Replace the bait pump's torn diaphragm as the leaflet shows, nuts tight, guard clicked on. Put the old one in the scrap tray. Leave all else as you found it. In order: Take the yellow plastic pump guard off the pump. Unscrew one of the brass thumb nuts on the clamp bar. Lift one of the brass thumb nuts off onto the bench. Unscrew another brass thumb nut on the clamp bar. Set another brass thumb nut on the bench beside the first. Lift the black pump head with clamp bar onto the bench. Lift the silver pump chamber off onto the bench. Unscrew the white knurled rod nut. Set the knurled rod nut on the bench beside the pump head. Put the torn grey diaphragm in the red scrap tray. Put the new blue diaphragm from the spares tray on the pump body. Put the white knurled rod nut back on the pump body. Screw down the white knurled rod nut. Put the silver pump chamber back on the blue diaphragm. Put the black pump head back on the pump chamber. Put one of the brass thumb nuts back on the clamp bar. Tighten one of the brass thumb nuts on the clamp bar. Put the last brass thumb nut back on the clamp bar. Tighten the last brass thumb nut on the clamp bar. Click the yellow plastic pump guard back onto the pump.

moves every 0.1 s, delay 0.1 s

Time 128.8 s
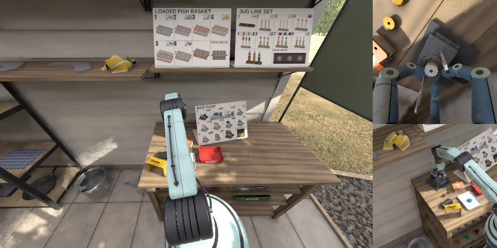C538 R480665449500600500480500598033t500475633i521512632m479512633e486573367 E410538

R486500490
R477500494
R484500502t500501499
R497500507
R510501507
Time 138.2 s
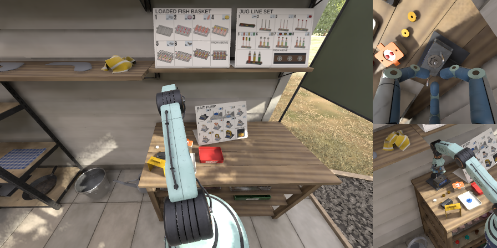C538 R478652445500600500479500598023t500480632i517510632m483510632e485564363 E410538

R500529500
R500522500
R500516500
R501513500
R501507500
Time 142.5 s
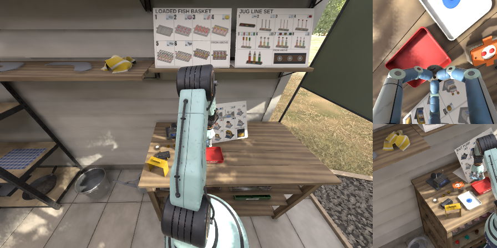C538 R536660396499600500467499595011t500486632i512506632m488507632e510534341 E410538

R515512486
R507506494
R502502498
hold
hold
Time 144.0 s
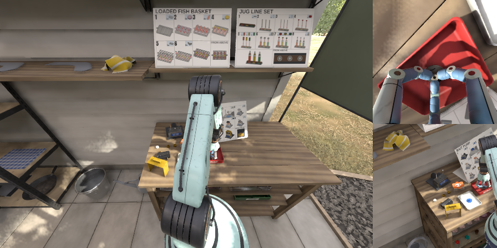C538 R543679390500600500466500594012t500486632i513507632m488507632e517543349 E410538

Ri504502500
Rt500497501
Rm499501501
hold
Ri501501500
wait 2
R500490500
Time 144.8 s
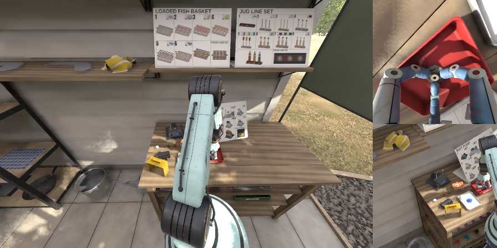C538 R543679390500600500466500594023t500480633i517510632m483510633e517543349 E410538

R500480499
R498475499
R495476499
R487485496
R477494492499500500500
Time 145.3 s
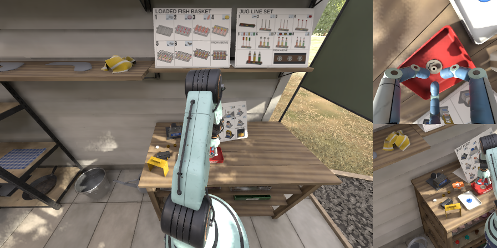C538 R542669389500600501466500594023t500480633i518510632m483510633e515537344 E410538

R465499487
R455501485
R451501483
R451501482
R453501483
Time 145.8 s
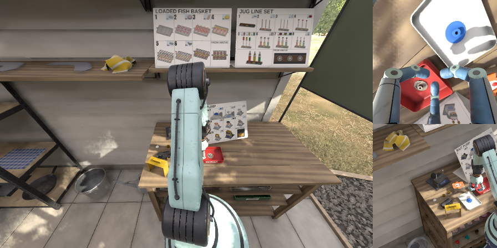C538 R520668382501600500466500594023t500480633i518510632m483510633e502532339 E410538

R456501485
R466501488
R478500492
R490500496
hold
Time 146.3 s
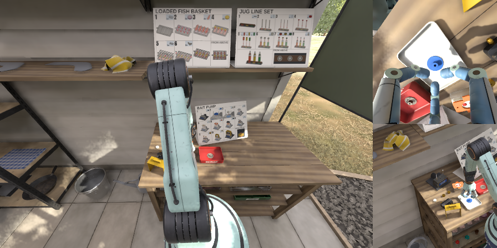C538 R501669375501600500466500594023t500480633i518510632m483510633e490530334 E410538

hold
hold
hold
R500509500
R500517499
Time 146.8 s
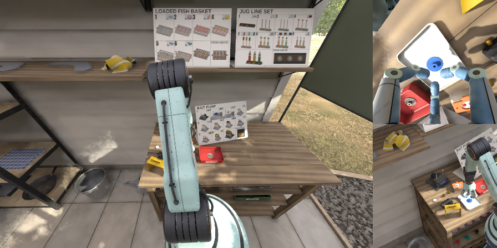C538 R502669375500600500466500594023t500480633i518510632m483510633e490530334 E410538

R499519499
R499517500
R500516500
R500514500
R500508500
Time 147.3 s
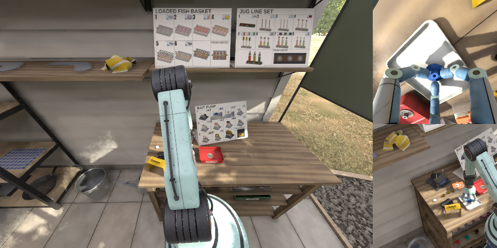C538 R501679375500600500466501594023t500480633i518510632m483510633e490535341 E410538

hold
Rm499500500
Rt500505500i496498500m504497500
hold
hold
Rt500504500i496498500m504498500
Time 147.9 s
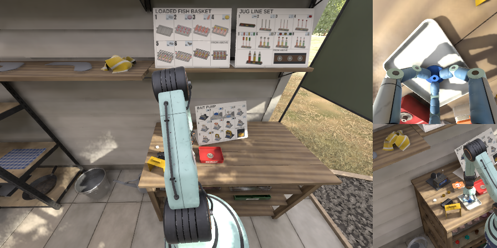C538 R501680375500600500466500594017t500484632i515509632m485509632e490537343 E410538

Rt500498500i496498500m504498500
Rt500498500i496498500m504498500
Rt500501499i498499499m502499499
Rt500504498i496498497m504498497
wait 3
R500489500
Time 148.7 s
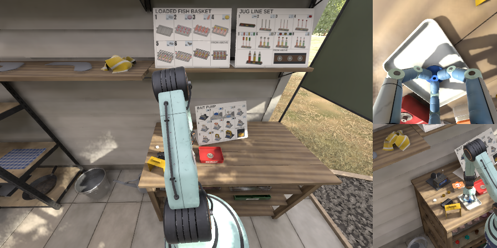C538 R501680375500600500466500594012t500485632i512507632m489506632e490537343 E410538

R500479502
R497478510
R493480521500501500500
R489480534500502500500
R486479542500503500500
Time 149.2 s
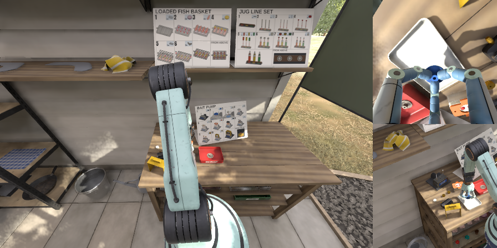C538 R500671380500600500466500594012t500485632i512507632m489506632e489532338 E410538

R485477546500503500500
R484476548500503500500
R483476549500503500500
R484477548500502500500
R485477547500502500500
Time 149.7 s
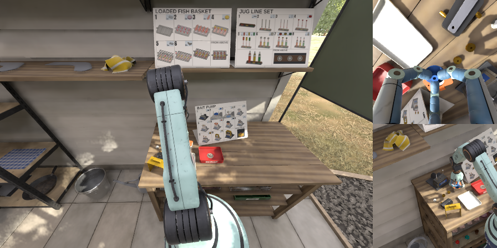C538 R491658404500600500472501596012t500485632i512507632m489506632e487536341 E410538

R484477547501503501500
R484477548501503501500
R485479547500503500500
R485484546
R486491543501502500500
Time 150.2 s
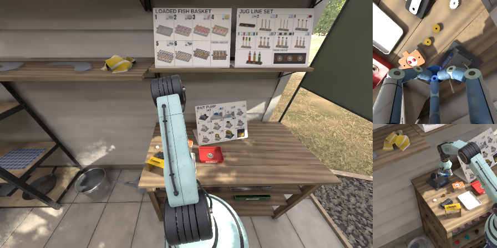C538 R483646430500600499477501597012t500485632i512507632m489506632e486546352 E410538

R489500532
R493506520501501501500
R497505510
R499502503
R500500500501500500500
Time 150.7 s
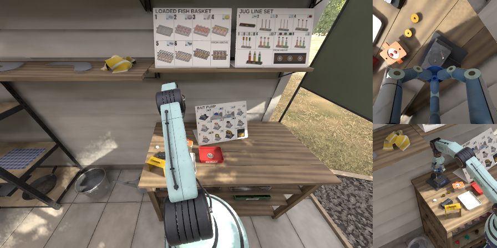C538 R478645445500600499479501598012t500485632i512507632m489506632e485561361 E410538

R500500500
R500502500
R500511501
R500521501
R501529501i497499498m504500498
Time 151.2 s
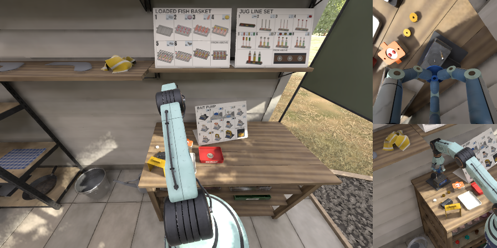C538 R478647445500600500479500598012t500485632i512507632m489506632e485561362 E410538

R501532501
R500525501
R500517500
R500511499
R500507500
